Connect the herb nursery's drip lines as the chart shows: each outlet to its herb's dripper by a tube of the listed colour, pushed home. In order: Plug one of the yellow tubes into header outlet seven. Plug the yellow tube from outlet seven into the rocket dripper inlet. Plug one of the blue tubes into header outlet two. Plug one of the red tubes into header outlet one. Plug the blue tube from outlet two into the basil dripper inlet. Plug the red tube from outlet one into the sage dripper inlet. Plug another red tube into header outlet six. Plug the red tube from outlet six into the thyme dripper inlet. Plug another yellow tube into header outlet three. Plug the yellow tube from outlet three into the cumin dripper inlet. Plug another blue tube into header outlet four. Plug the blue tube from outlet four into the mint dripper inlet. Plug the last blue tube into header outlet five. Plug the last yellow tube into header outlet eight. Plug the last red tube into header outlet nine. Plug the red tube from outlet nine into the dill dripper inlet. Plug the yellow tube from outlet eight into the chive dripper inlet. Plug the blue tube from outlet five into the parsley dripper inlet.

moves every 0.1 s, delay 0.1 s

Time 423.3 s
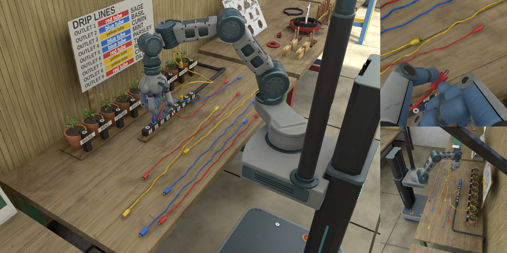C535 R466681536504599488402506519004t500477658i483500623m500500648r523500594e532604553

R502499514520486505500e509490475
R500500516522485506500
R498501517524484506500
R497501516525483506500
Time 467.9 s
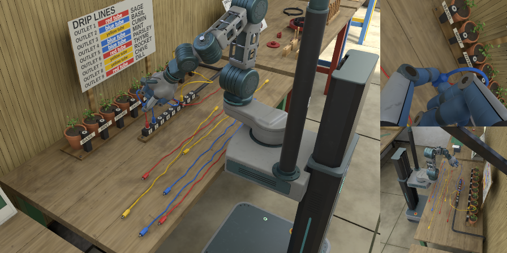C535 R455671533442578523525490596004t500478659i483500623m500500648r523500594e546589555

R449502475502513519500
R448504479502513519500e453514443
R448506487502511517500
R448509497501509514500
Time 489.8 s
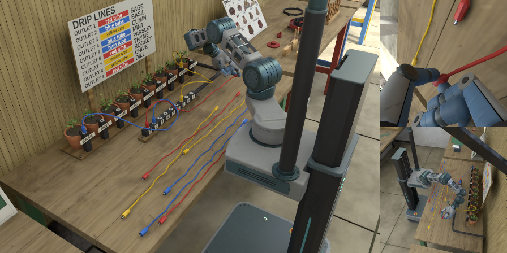C535 R554708667564576508445539573004t500478659i483500623m500501648r523500594e529630611

R513479454501507510500
R511477448501508511500
R508476447500509512500
R500477448500509512500
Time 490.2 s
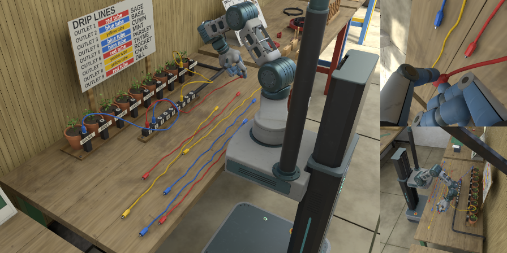C535 R559700648554584505447530579004t500478659i483500623m500501648r523500594e547611598

R492478449500509513500
R483479450500510514500
R476480452500510514500
R470481455500510514500
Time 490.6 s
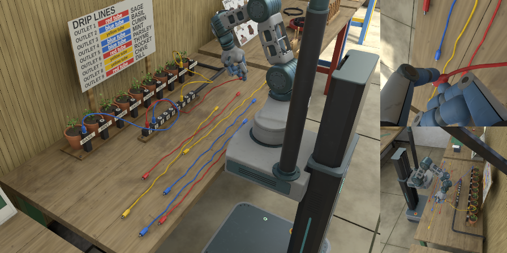C535 R554691627538592501453519586004t500478659i483500623m500501648r523500594e564597581

R467482457500510515500
R464483460501511516500
R462484462501512517500
R459485464501513519500
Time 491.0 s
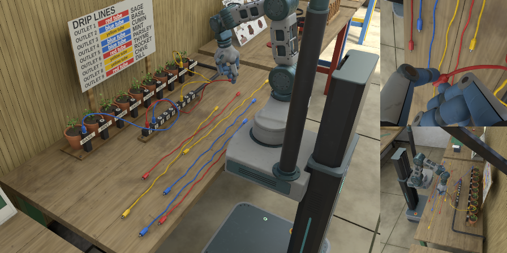C535 R540684610518598500464507593004t500479659i483500623m500501648r523500594e576591569

R457485467501513520500
R455486470501514521500
R453487471501514521500
R452488473501514522500
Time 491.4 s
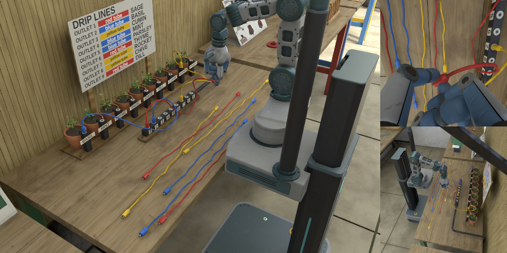C535 R521679596491600502482496598004t500479659i483500623m500501648r523500594e585589561

R451488475502515523500
R449490477502516524500
R448491479502516524500
R448493483503516525500e494500500
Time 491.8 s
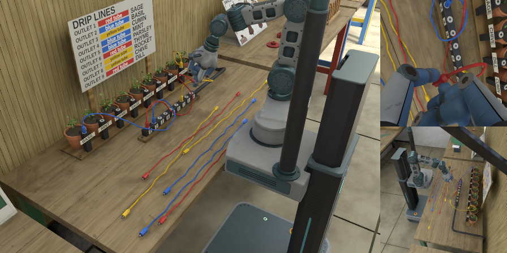C535 R500674587462592511507491599004t500479659i483500623m500501648r523500594e589589559

R447494487503517525500
R448496489503517525500
R446498493504516525500
R446502497504515524500
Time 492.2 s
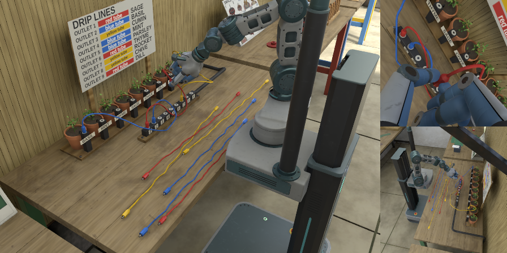C535 R477672582438574527533494594004t500479658i483500623m500502648r523500594e582589560

R447504500504514522500
R448509506503511518500
R451514512502509514500
R456518516502507511500
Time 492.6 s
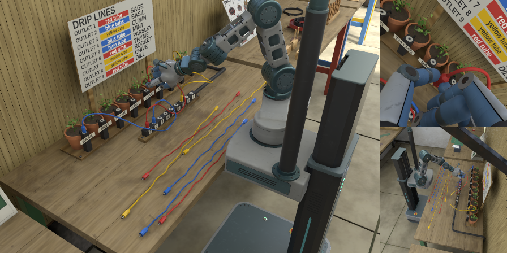C535 R455674584427554542551502586004t500479658i483500623m500502648r523500594e559593557

R461521515502505509500
R469523513502503506500e462527497
R477525511e470524500
R485522510
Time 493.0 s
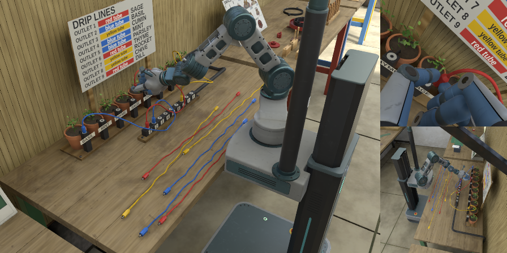C535 R440683590425546548556506583004t500479658i483500623m500502648r523500594e539603555

R489518507500500501500
R495510503
R498503501
hold
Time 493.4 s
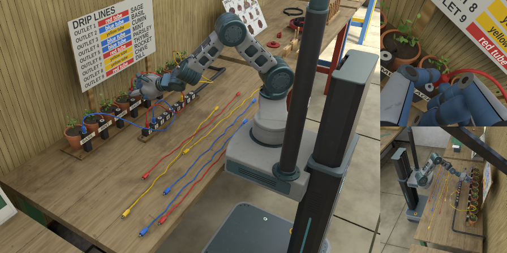C535 R437689592425546548556506582004t500479658i483500623m500502648r523500594e532608556

R500500500
hold
hold
hold
R500504499501499500500
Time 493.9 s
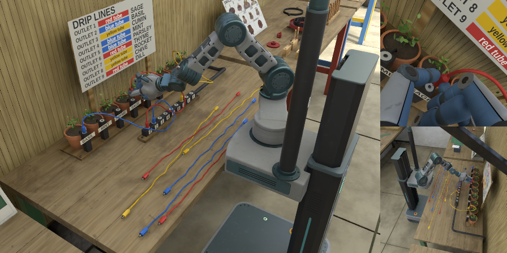C535 R437689592425545548556506582004t500479658i483500623m500502648r523500594e532608556

R500508497502499499500
R500509498
R499507500
R499505502
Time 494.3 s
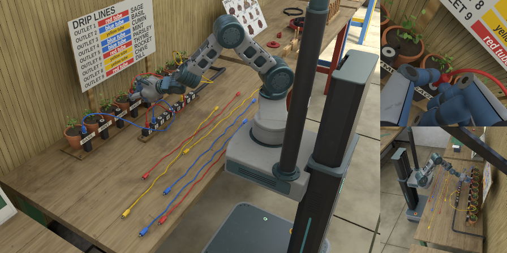C535 R437692592425545548556504583004t500479658i483500623m500502648r523500594e530610555

R499505503
R499504502
R499503501
R500503500
